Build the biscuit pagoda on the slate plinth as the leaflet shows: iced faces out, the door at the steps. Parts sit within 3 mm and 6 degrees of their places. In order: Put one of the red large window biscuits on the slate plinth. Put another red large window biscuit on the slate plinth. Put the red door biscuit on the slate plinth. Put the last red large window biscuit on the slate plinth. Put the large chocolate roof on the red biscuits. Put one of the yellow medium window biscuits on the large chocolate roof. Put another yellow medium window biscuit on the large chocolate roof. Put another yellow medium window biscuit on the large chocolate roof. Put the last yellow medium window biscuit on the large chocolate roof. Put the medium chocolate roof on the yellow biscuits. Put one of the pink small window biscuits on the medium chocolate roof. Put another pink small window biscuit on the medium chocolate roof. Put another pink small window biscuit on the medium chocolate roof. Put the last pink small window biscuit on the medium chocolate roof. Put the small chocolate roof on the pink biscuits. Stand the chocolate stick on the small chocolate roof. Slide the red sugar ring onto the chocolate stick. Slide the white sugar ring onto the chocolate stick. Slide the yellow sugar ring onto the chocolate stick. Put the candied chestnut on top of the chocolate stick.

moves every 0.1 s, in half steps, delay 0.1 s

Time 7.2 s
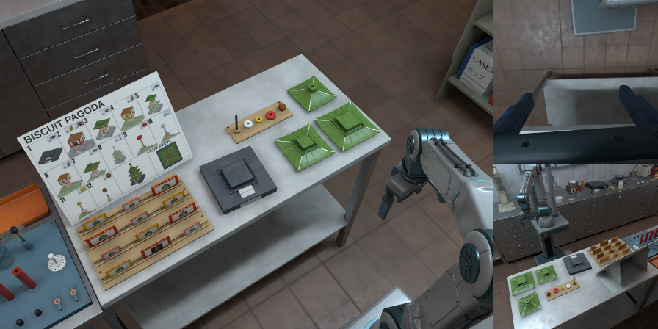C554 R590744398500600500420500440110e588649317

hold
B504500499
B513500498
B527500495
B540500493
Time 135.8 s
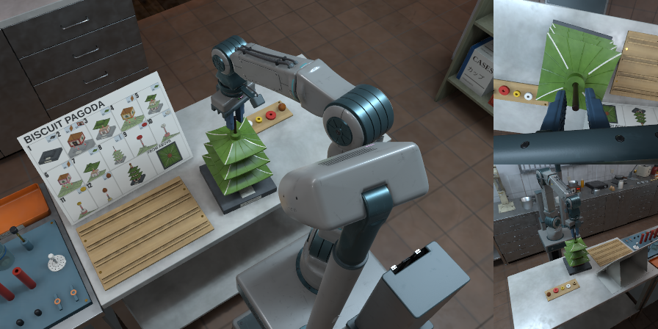C554 R488729448500600500433500426024e547650386

R500464500
R501446504500498500500
R505440511500496500500
R514454530500490500526
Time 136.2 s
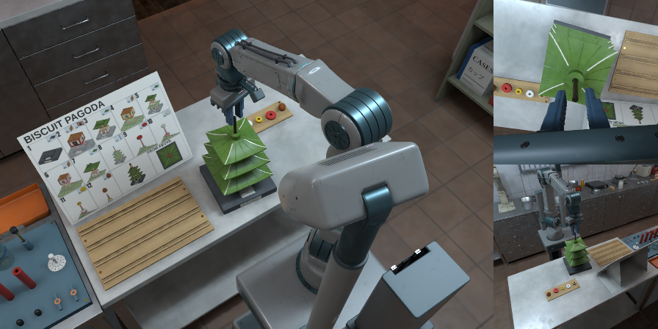C554 R488722448500600500434500425024e546650383

R523480552500484500500
R532512578500476500500e547514587
R539540597500470500500e555524610
R544560607500466500500e552534615
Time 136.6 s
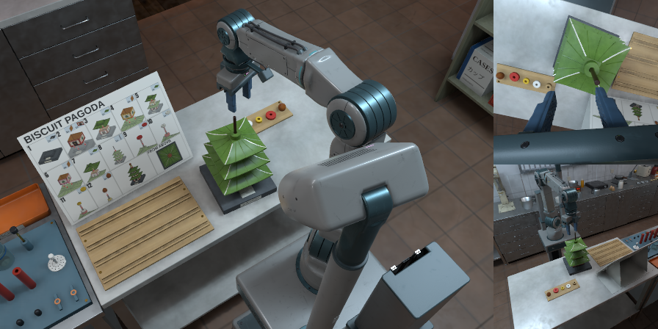C554 R493719461499600500445500417050e553652398

R543570605500464500500e545542610
R541574603500462500500
R543574605502462500500
R543578603502462500500
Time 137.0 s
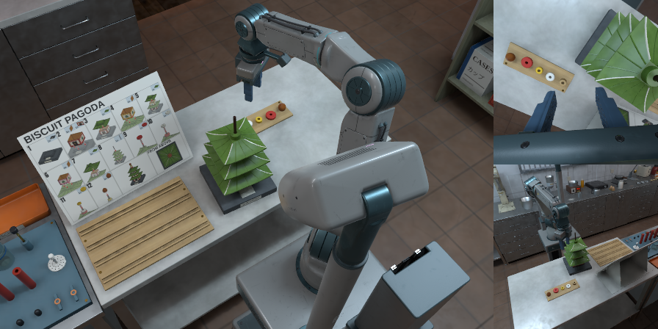C554 R501731480499600499464499407050e560659415

R542582599502462500500
R538590592502462500500
R534598584502462501500e524572578
R528610571500462502500e523574573
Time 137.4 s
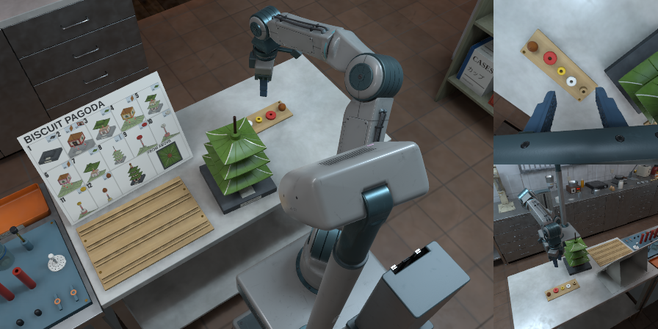C554 R509748500500600500490500400050e565672434

R523618558500464500500e519576565
R517620541502468500500
R508618525502476500500
R505600511502484500500
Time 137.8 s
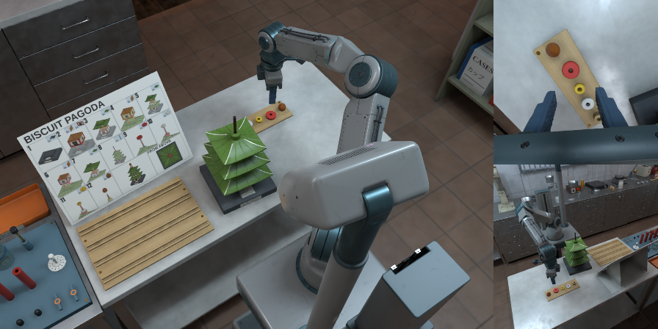C554 R515774513499600499517499402050e569690450

R501574504
R500542500
R500518498
hold
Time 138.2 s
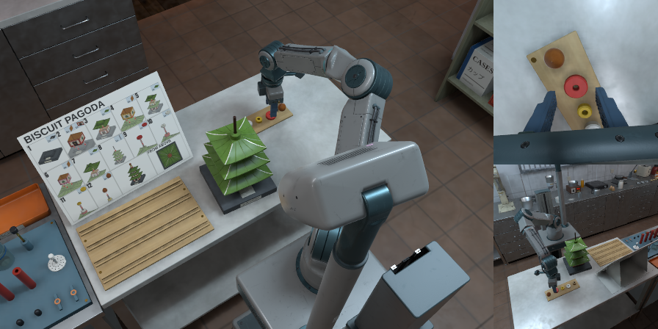C554 R515787514500600500522500403050e569694452

hold
hold
R500516500
R500534500
R500538500
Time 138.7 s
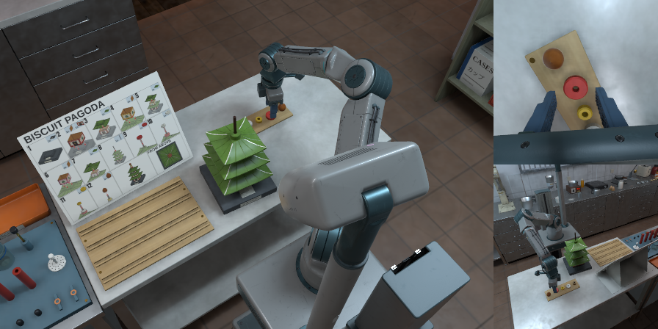C554 R515789514500600500522500402050e569695453

R500526502e506518509
R502512500e507512504
R502506500e504504501
R498500500
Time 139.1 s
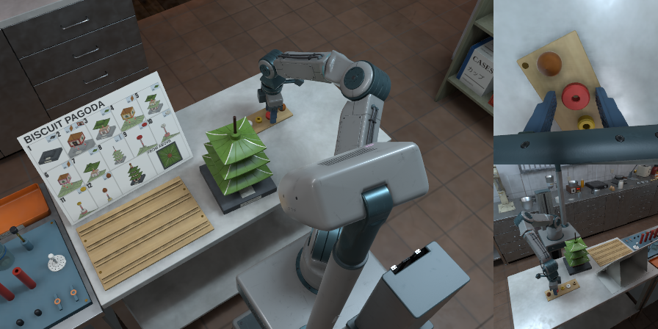C554 R515795514500600500522500402050e570699455

hold
hold
R500500500500500500484
hold
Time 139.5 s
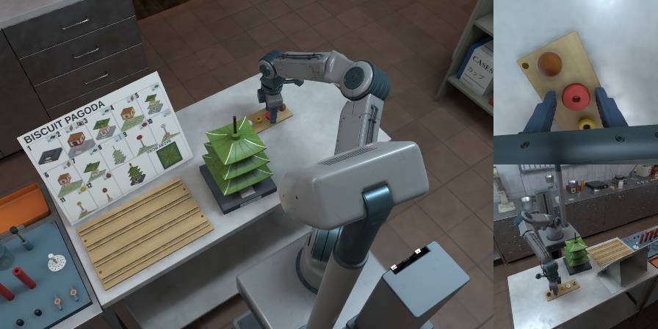C554 R515795514500600500522500402050e569698455

hold
hold
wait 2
R500474498
R499446494
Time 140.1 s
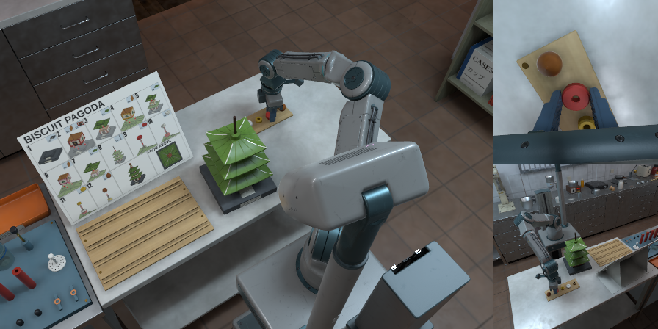C554 R515795514500600500522500402035e569698454

R493412481
R488394468
R481382451e503432448
R476384438e502432442
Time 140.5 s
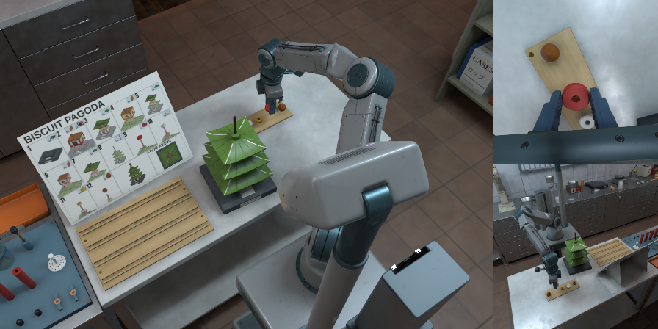C554 R513776509500600500522501402035e569685446

R471390427e498430436
R465394420e493430432
R464398414e491434430
R463402412e488440427
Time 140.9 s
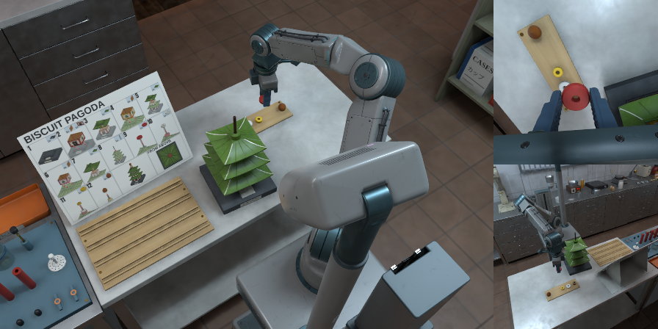C554 R508756496500600501522501402035e569675436

R465404410
R463404410
R462402408
R463402410e479458419
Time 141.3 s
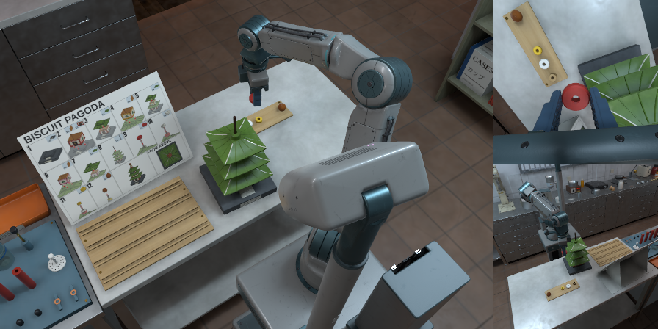C554 R499734476500600501522501403035e564660415

R463404410e479462419
R463406412e476468422
R467420418e475474428
R472440429
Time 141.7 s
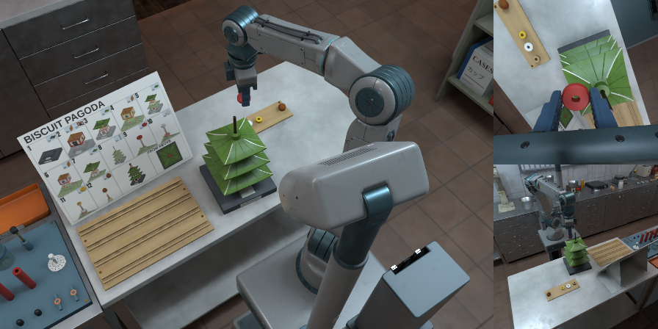C554 R492714458500600501523501403035e559653399

R479470452
R489494472
R495504489
R499502496
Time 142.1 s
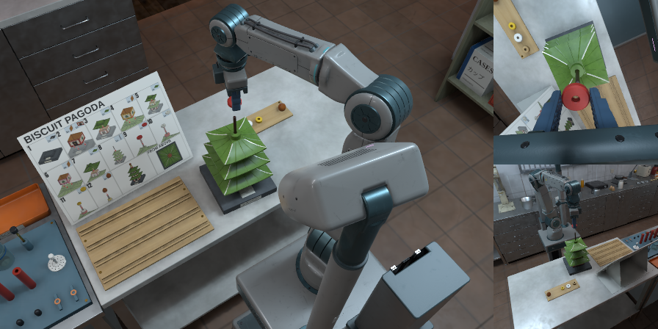C554 R488709449500600500522500403035e557651393

hold
hold
R500522500
R500544500
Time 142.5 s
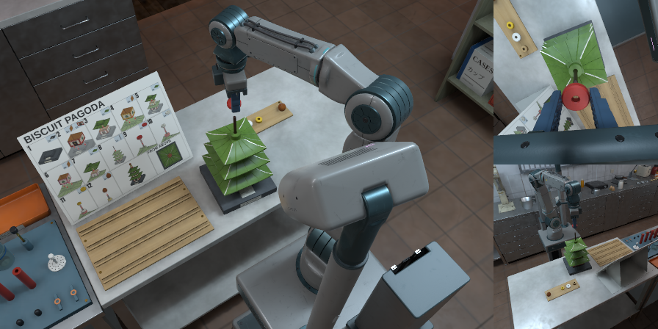C554 R488711448500600500522500403035e557651393

R500552500
R500546500
R500532500
R500522500
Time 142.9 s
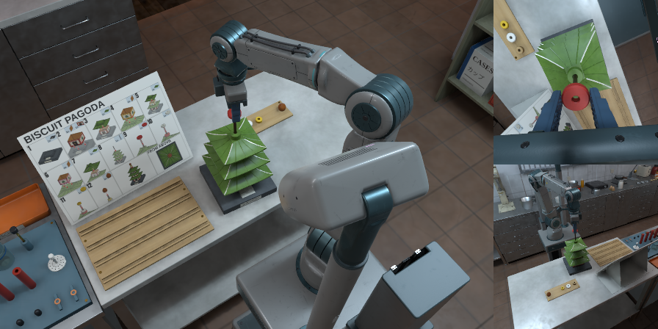C554 R488720448500600500522500403035e558652394

R500522500
R500532500
R500544500
R500550500
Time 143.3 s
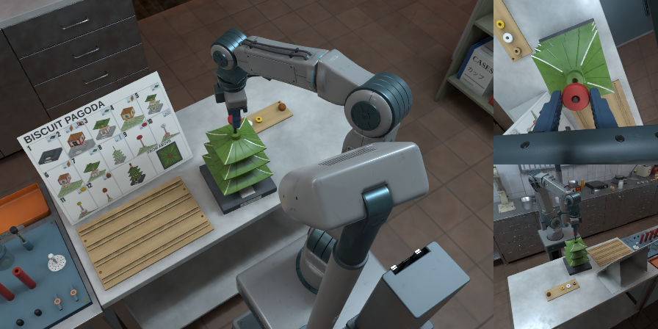C554 R488725448500600500522500403035e558652395

R500550500
R500546500
R500532502
R500518500
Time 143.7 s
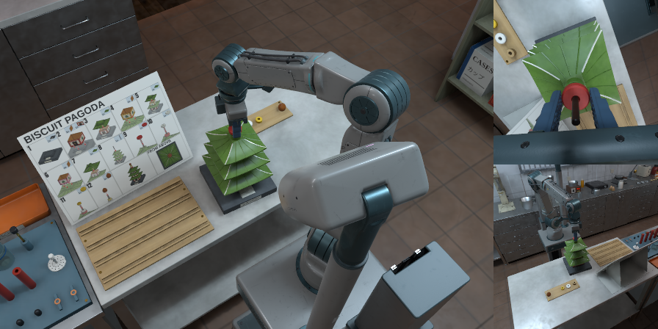C554 R488736448500600500522500403035e557653399

R500506500
hold
hold
R500500500500500500515
hold
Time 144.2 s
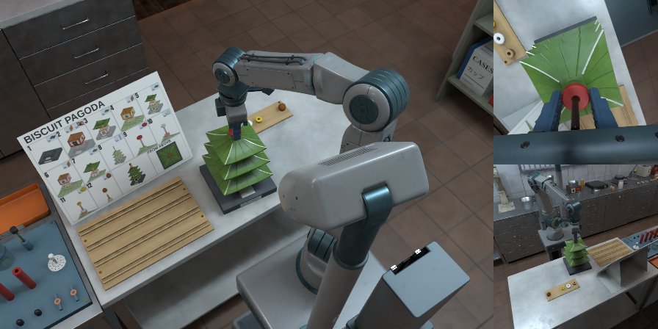C554 R488737448500600500522500403035e557653400

hold
hold
R500492500
R500470500
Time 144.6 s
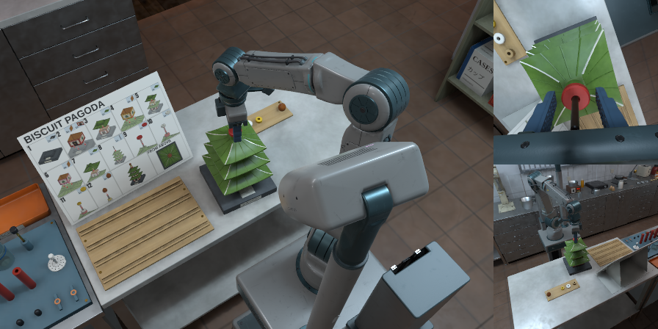C554 R488736448500600500522500403050e557653399

R500448500
R500430500
R502426508
R503434528
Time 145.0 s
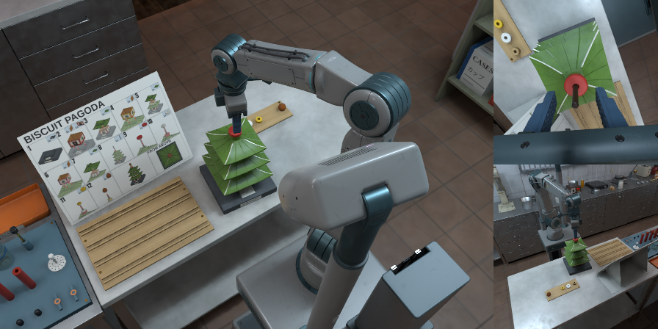C554 R488725448500600500522500403050e557652396

R507452554500498500494
R512480590
R517506615500496500500
R516528630
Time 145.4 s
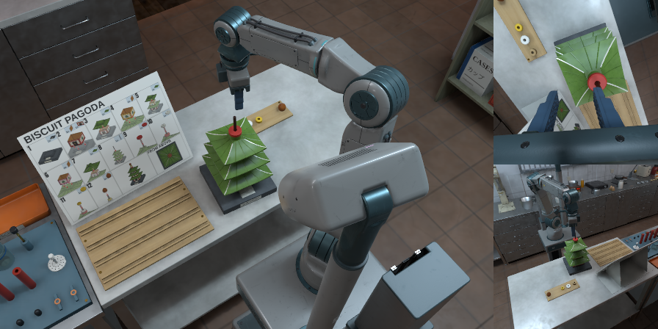C554 R490718465499600500524500403044e559656409

R516544630500496500500
R517560624500496500500
R517576615
R513594600502496501500e503564584
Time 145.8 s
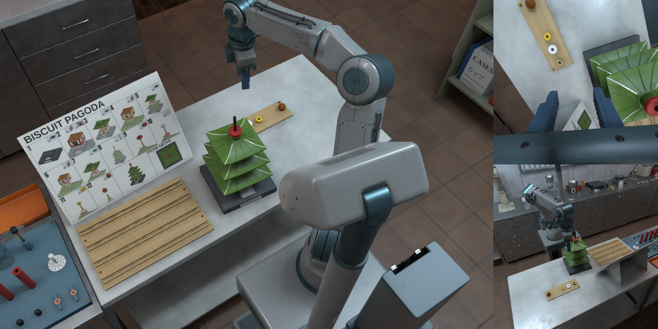C554 R494729490500600499526499403044e559668430

R510610580502496501500e506562573
R508624556502496501500e507556558
R504632534502496500500e506550546
R502638514502496500500e506546540
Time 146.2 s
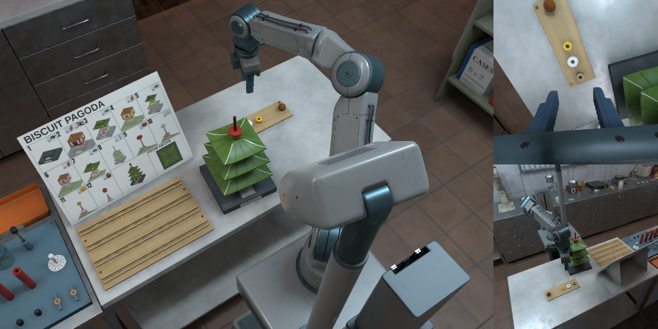C554 R495754503500600499529499404044e559681444

R501636504e505544538
R502630500500498502500
R500614500
R500588500
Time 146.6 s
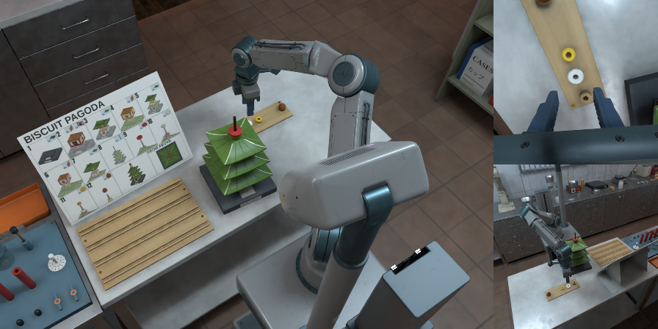C554 R496778503499600499530500405044e560688450

R500556500
R500526498
hold
hold
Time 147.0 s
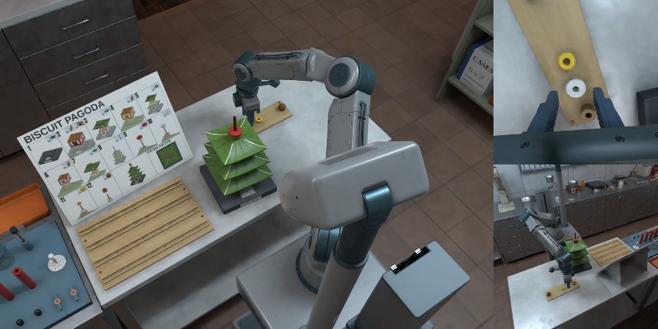C554 R495788503499600500530500405044e559693453

hold
R502516501
R502534500
R500538500
R498526500
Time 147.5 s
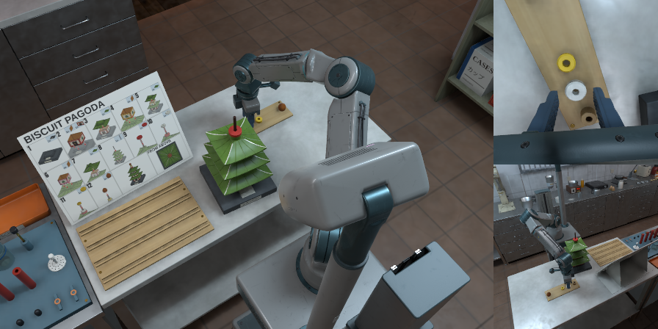C554 R496792503499600500530500405044e559695455

R500512500
R500504500
R500502500
R500500500500500500484
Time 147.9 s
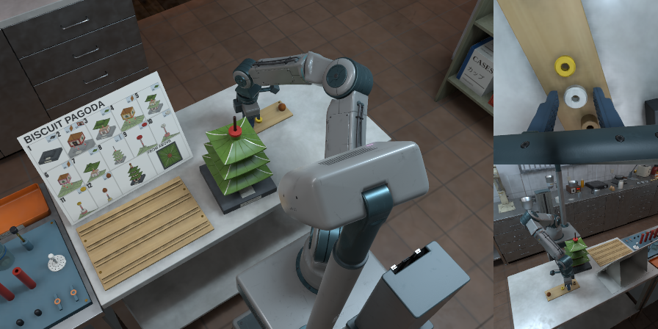C554 R495795503499600500530500405044e558696455

hold
hold
hold
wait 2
R500472500e507492494
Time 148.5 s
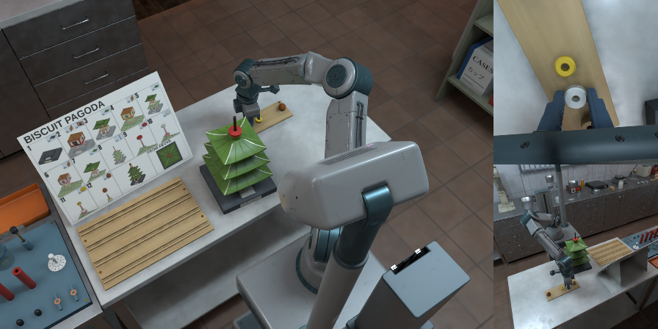C554 R495795503499600500530500405029e558696455

R500440500e508476483
R500400500e509458471
R500378498e507448463
R499362488e505440455
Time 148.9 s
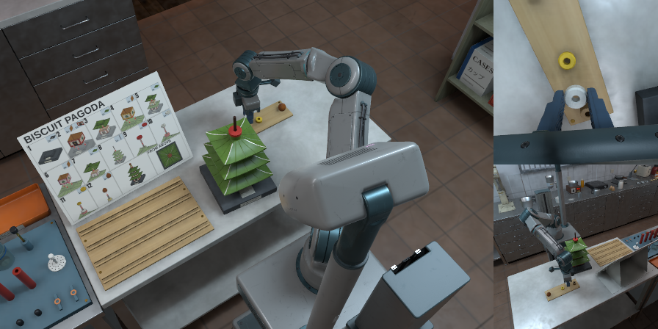C554 R495784503499600500530500405029e560691452

R496358476e504440451
R494362458e504438443
R492370442e502436435
R491378424e502434427
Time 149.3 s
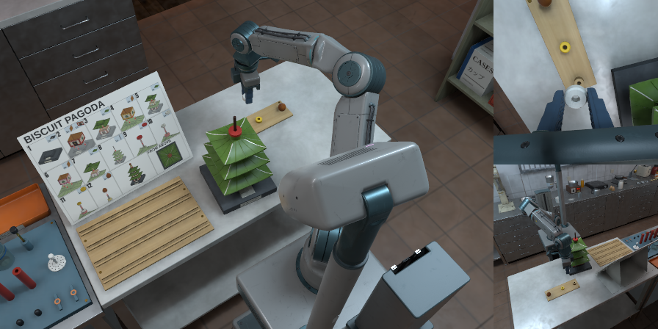C554 R495752497499600500530500405029e561675438

R488386410e503434421
R487398398e503436413
R485406390e499440405
R486410386e495444398
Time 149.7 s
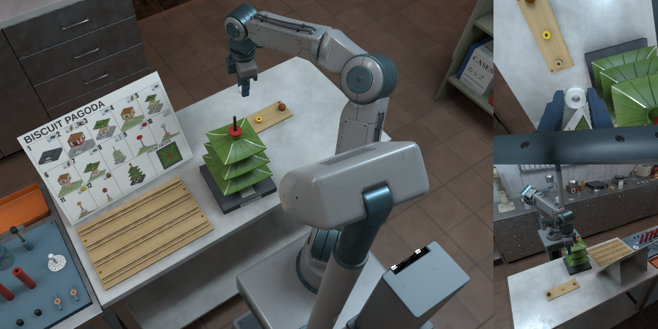C554 R492729479499600500531501405029e561662420

R486414386e491448393
R487424392e488456396
R488442404e487468406
R491474430
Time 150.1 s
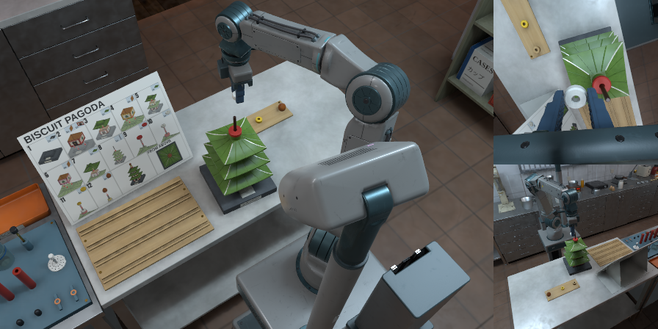C554 R490714459499600501531501405029e559654403

R494500458
R498508482
hold
hold
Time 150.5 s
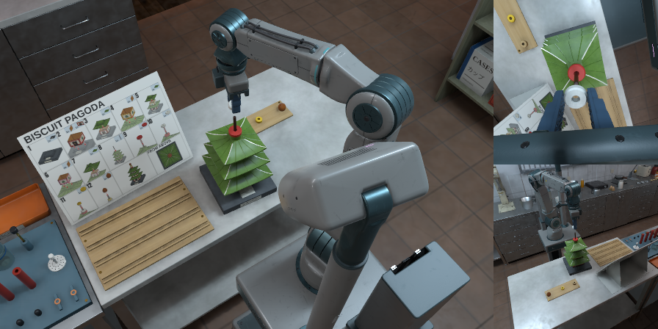C554 R488711448499600500531500405029e558652394

hold
hold
hold
R500522500
R500542500
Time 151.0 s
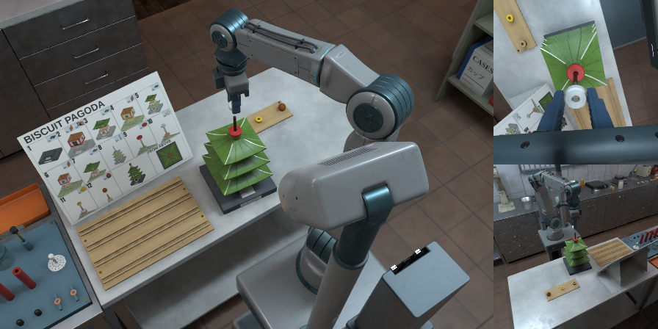C554 R488713448499600500531500405029e558652394

R500546500
R500536500
R500526502
R500520502
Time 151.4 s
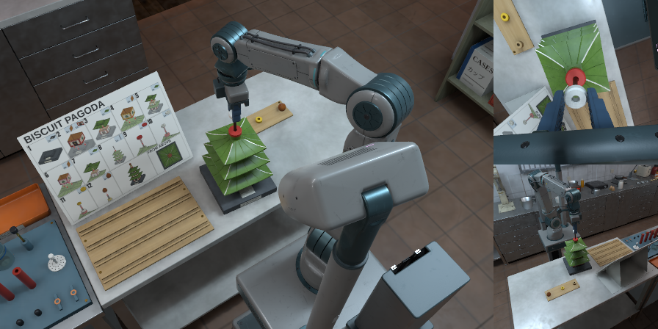C554 R488720448499600500531500405029e558652395

R500528500
R500544500
R500552500
R500548500
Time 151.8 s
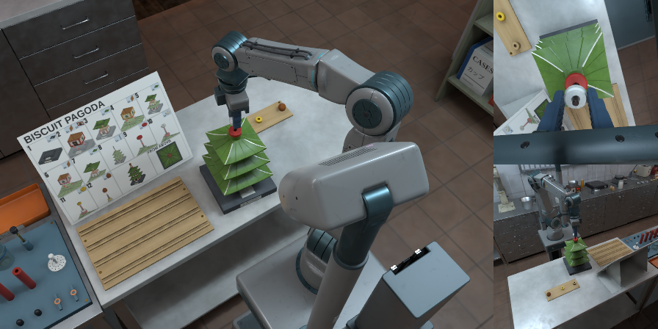C554 R488729448499600499531500405029e558652398

R500534500
R500518500
hold
hold
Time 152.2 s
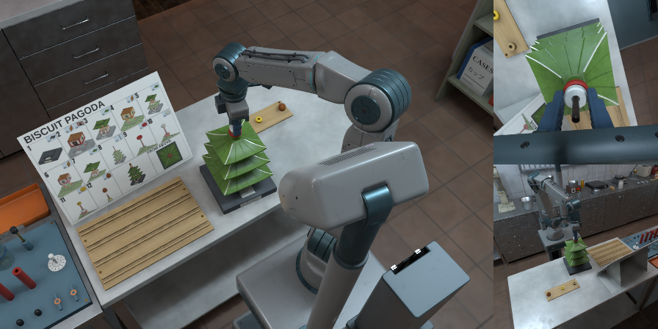C554 R488734448499600500531500405029e558653399

R500500500
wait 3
R500500500500500500515
hold
hold
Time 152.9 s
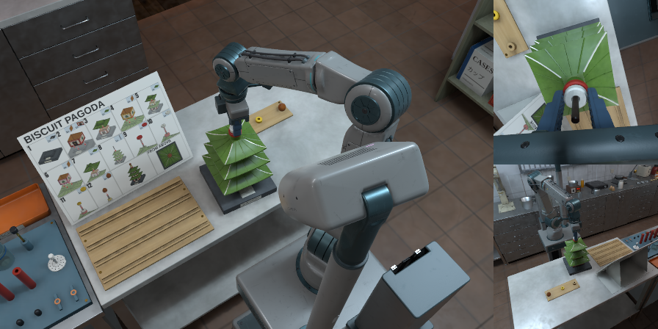C554 R488734448499600500531500405044e558653399

hold
R500486500
R500462500
R500442502500502500500
R502430508500504500500
